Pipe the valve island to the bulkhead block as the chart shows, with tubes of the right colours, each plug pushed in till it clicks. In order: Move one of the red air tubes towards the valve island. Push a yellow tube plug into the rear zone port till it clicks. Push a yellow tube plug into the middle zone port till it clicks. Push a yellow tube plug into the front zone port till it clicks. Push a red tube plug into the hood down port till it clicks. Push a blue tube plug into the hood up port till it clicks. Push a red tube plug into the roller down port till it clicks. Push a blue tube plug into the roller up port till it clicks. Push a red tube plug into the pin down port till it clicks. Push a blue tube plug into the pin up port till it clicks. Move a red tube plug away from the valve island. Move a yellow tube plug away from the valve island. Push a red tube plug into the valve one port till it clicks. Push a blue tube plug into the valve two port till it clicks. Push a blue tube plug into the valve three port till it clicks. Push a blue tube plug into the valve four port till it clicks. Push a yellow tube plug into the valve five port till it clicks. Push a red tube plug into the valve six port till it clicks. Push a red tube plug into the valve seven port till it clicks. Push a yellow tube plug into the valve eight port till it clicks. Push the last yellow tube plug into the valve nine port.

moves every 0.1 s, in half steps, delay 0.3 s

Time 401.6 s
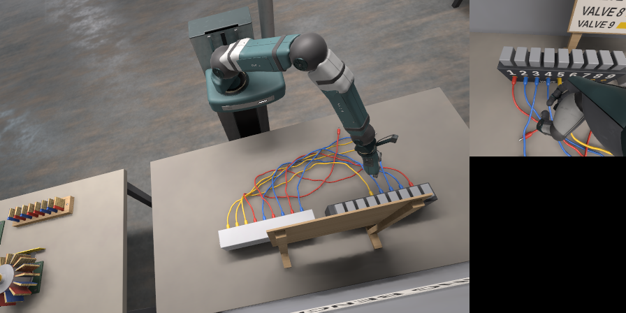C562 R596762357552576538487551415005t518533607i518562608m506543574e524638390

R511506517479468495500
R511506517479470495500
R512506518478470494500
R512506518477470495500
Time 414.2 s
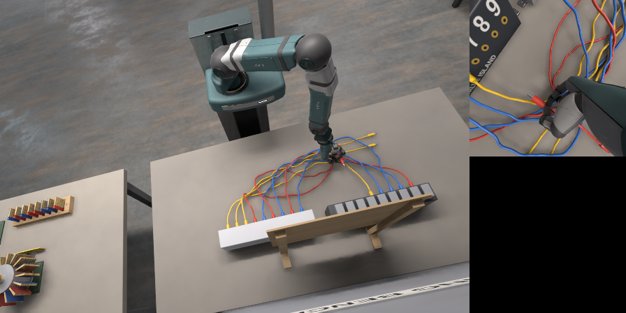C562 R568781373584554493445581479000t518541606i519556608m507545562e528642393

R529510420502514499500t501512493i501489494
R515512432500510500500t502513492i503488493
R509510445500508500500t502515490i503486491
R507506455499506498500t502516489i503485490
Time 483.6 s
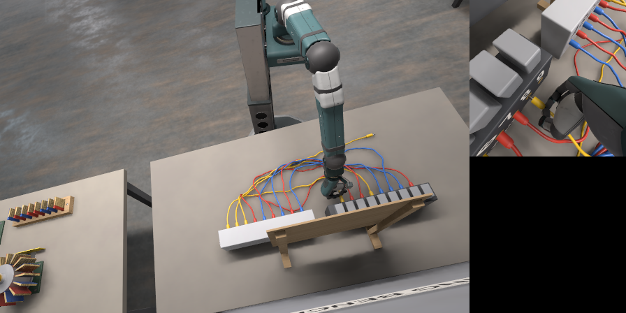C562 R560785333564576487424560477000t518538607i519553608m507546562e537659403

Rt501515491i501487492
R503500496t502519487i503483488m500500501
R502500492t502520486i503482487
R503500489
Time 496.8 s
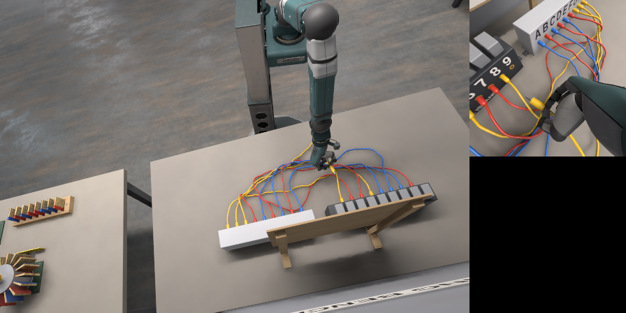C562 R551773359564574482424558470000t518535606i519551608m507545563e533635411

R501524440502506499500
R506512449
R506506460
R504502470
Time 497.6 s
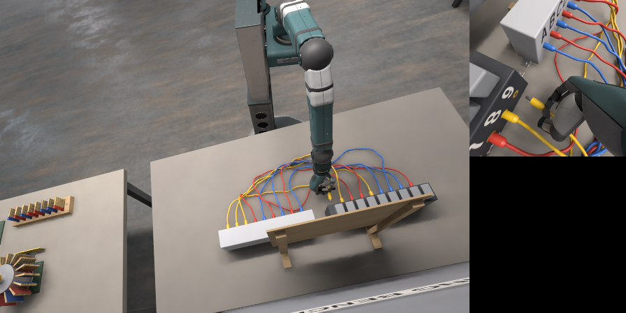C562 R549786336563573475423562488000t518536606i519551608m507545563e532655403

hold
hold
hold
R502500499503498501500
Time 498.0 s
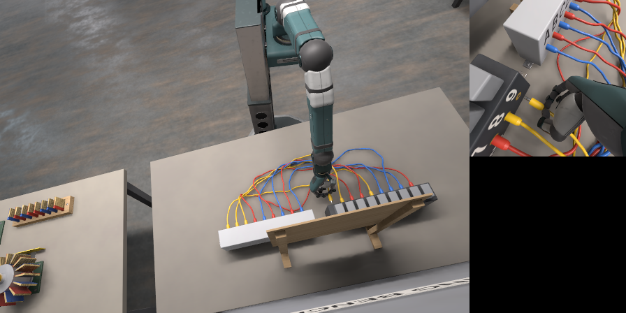C562 R549786335563573475423562488000t519535607i522551608m507545563e532656403

R501500497505498502500
R502500495510496501500
R501498493513496502500
R502498495513496502500
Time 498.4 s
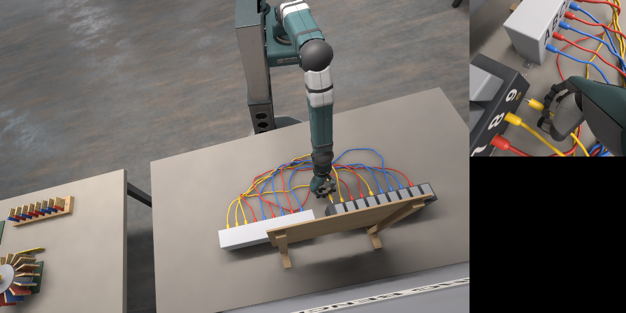C562 R549786335563574475423562488000t519535607i522551608m507545563e532656403

R502500495511496503500
R501500497508496502500
R501500497505498502500
R502500495
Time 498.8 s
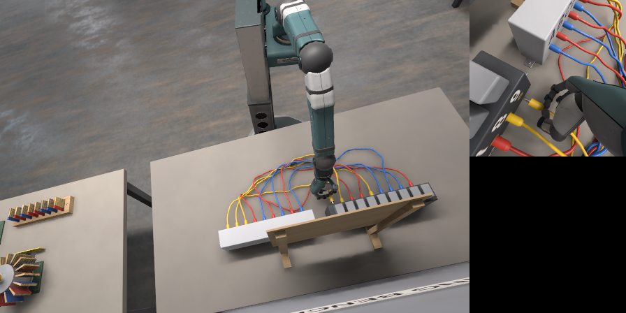C562 R549786334562576483422562491000t519535607i522551608m507545563e532658402

R501500493
R501498490
R501498490500500500500
R502500492
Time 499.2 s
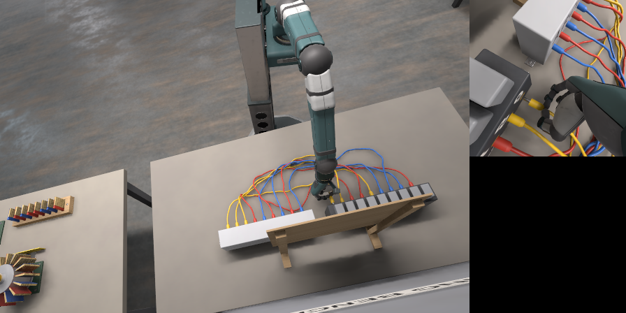C562 R549786333562578487421561493000t519535607i522551608m507545563e532660402

R502500492
Rt500509495i499492494
Rt500511494i499490493
Rt500512494i500489492
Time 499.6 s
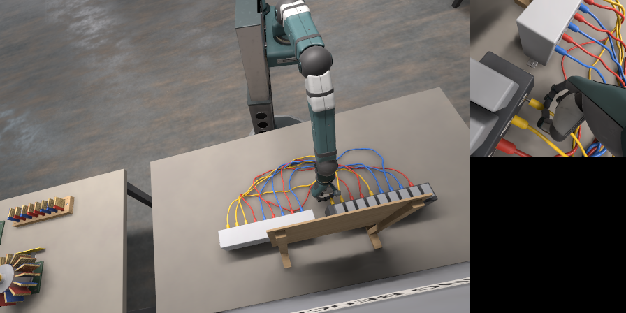C562 R550786332562578488421561493000t519535607i522551608m507545563e532662401

Rt501513493i502487491
Rt501517490i503485488
R501498493503496501500t502520488i504482486
R502498487505494502500i504482485
R502498483503496501500
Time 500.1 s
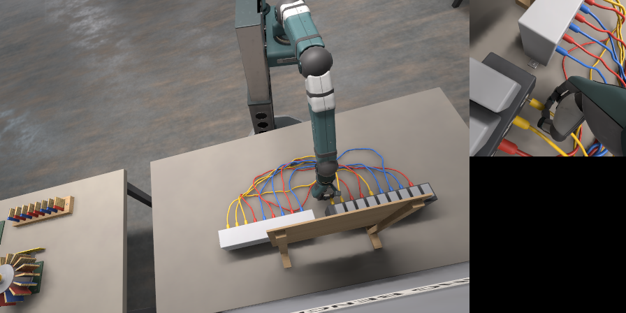C562 R550786331562578488421561493000t518535606i520551608m507545563e532662401

R502498483
R504496477
R504496475
R504498475
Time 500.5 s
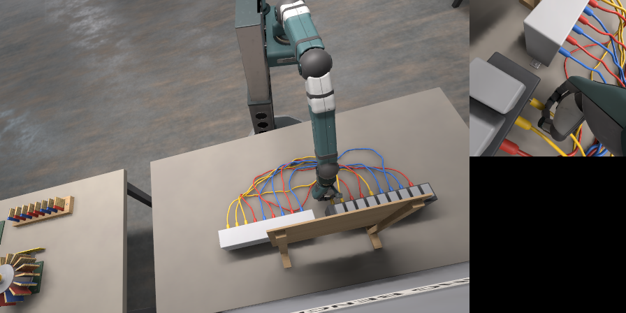C562 R550786330561578491421561492000t518536606i519551608m507545563e532664401

R504496475
hold
hold
R502498483
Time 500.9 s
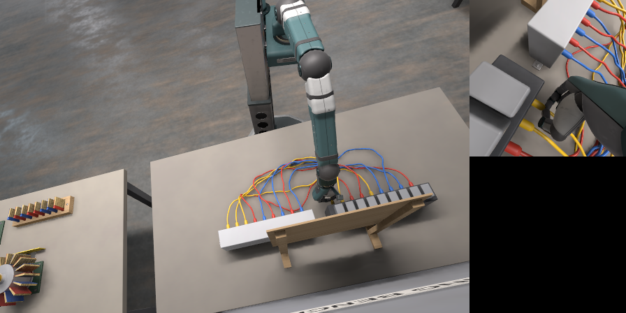C562 R550786329561578491421561492000t518536606i519551608m507545563e532666401

R501498493
R500500500
R498500508
R499500510t502520487
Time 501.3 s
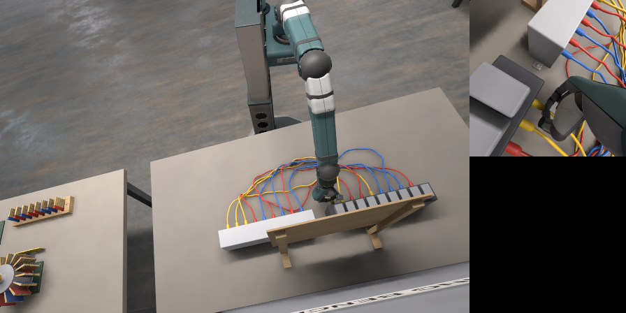C562 R550786329562578491421561492000t518536606i519551608m507545563e532665401

Rt502518489i504483487
Rt502519488i504482486
Rt502520487i504481485
hold
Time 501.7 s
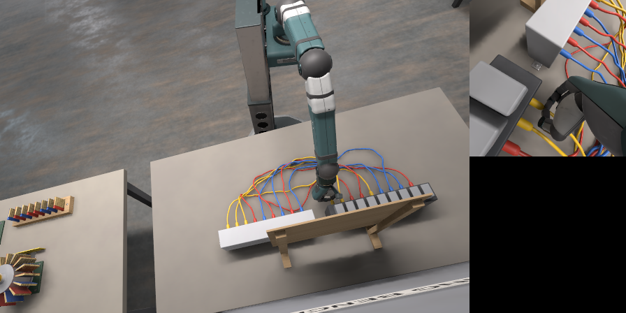C562 R550785329562578490421561492000t518536606i519551608m507545563e532663401

R499500503498498501500
R500498500496498500500
R501498497
R502498492
R504496486t502518489i504483487
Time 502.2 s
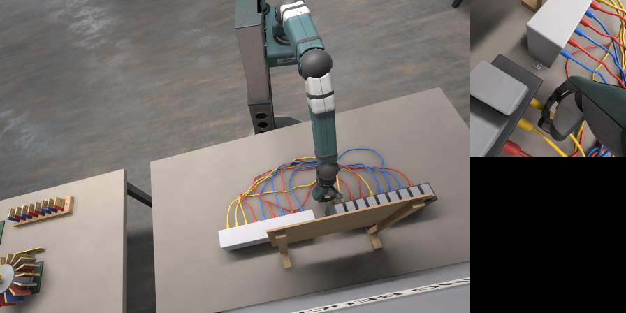C562 R550785329562578491421561490000t518536606i520550608m507545563e532663401

R504496482t501515491i503485489
R504496475t502517490i504483488
R506494469t502519488i504482486
Rt503520487i505481485
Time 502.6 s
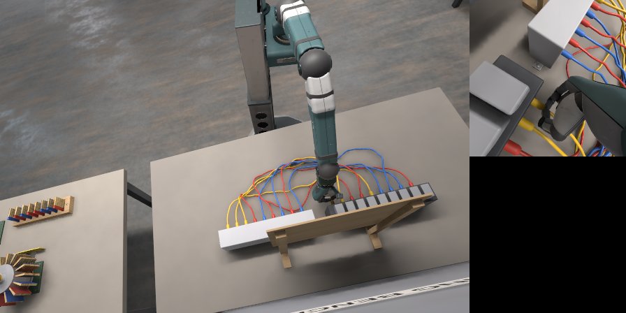C562 R550785329562578490421561490000t518536606i519551608m507545563e532664401

hold
R505496479
R502496492
R500498500
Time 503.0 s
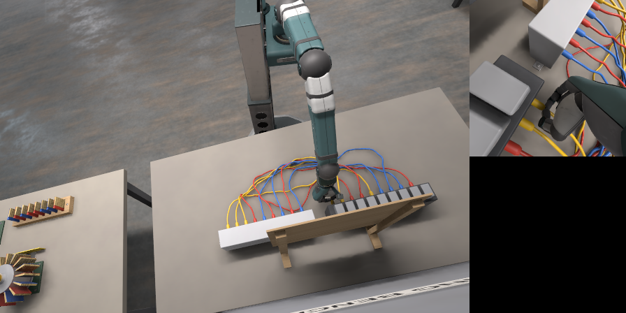C562 R550785329562578491421561490000t518536606i519551608m507545563e532665401

R499498507
R499498510
R499500507t502519488i504482486
hold
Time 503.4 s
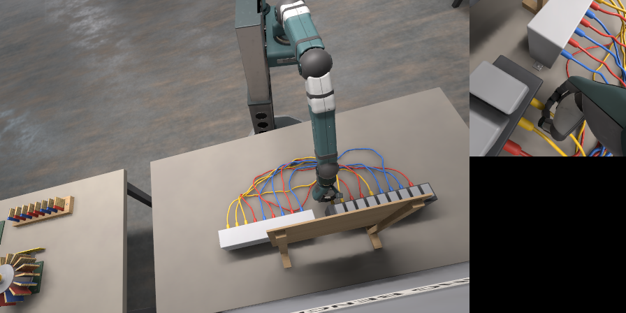C562 R550785329562578489421561490000t518536607i519551608m507545563e532663401

Rt502520487i504481485
hold
Rt502515491i503488490m500499503
Rt500504497i500500497m500499506
Rt500497500i499510500m500498508
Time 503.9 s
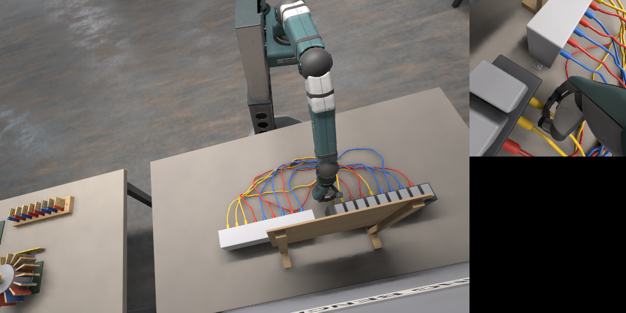C562 R550785329562578490421561490000t518536607i519551608m507545563e532663401

Rt500496500i499511500m499500508
Rt499495500i499510500
Rt499497500i499504500m500500502
Rm500500502
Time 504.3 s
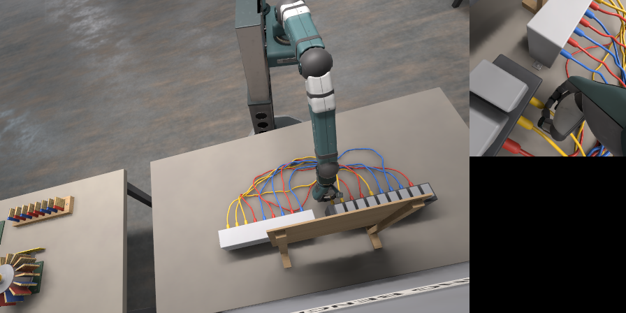C562 R550785329562578490421561490000t518535606i519556607m507543570e532663401

R498498501i500499500
R492490502i500499500
R487478505500502500500t500501500
R482462512500504500500
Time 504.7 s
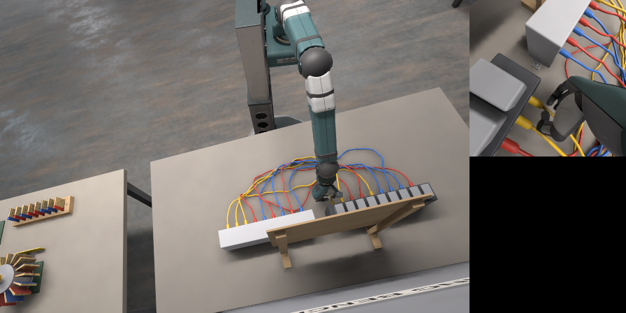C562 R550785330562578490421561490007t517532606i518563608m506543574e532662401

R476448522500504500500t499494500i499506500
R475434537500504500500t498483503i497518502
R477426554t498482511i497525515
R479426566500502500500t499476517i498534516
